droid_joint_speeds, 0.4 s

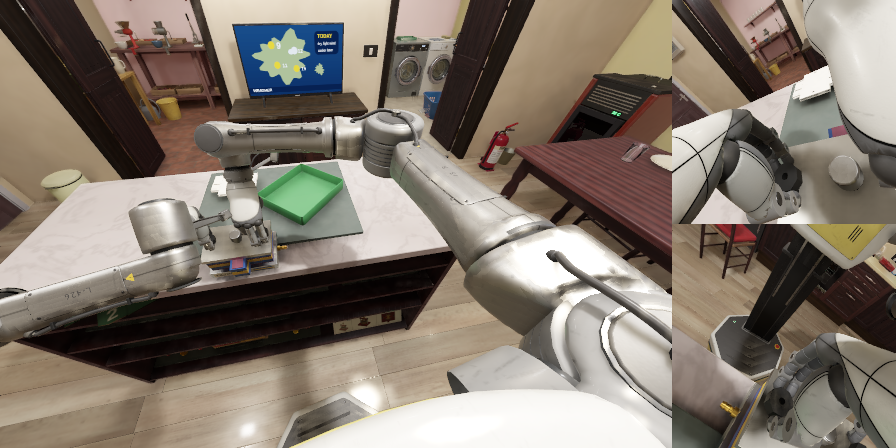R joints 87 24 -72 82 118 -94 -98, 578 38 121, 14 -1 -99, -98 12 -14, 29, tips 15 27 133, 26 73 135, 7 72 135, -11 47 60. L joints 55 53 -66 133 26 -100 102, 596 172 121, 15 -2 -99, -94 -31 -13, 29, tips 15 -28 134, 25 -73 135, 7 -72 135, -11 -47 60. Torso joints 730. Base. Head -19 46. Camera 134 -23 570, 66 -22 -72, -32 -95 0

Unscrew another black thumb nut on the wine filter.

[-0.05, 0.18, 0.00, 0.19, 0.02, 0.40, 0.54, 0.61, -0.004, -0.022, 0.003, 0.000, 0.018, 0.000, -0.001, 0.021, 0.001, 0.000, -0.002, 0.007, -0.03, 0.24, -0.02, 0.04, 0.00, 0.61, -0.56, 0.61, -0.004, 0.019, 0.000, 0.001, -0.022, 0.001, -0.001, -0.020, 0.001, 0.000, 0.002, 0.007, 0.000, 0.000, 0.000, 0.000, 0.00, 0.00]
